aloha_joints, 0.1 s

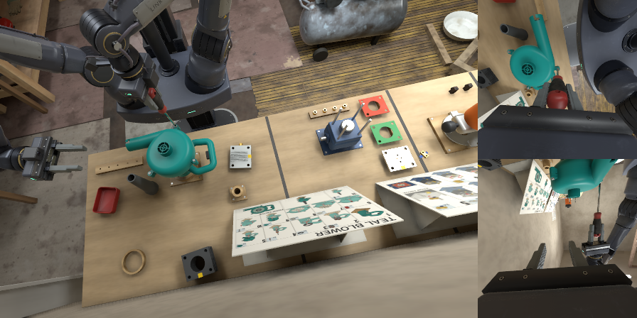R joints 52 23 27 105 54 83 -129, 404 -196 336, 18 98 -7, -98 18 -1, 45. L joints -27 14 26 102 -18 83 129, 279 26 342, 0 0 -100, -94 33 0, 32. Torso joints 526. Base. Camera 714 242 888, -36 -3 -93, 19 98 -10
[-0.469, 0.251, 0.457, 1.775, -0.314, 1.451, 2.253, 0.29, 0.914, 0.394, 0.475, 1.840, 0.940, 1.455, -2.250, 0.41, 0.526, 0.000, 0.000, 0.000]

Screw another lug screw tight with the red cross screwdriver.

[-0.410, 0.260, 0.530, 1.781, -0.331, 1.449, 1.786, 0.25, 0.914, 0.392, 0.475, 1.840, 0.940, 1.456, -2.248, 0.41, 0.526, 0.000, 0.000, 0.000]
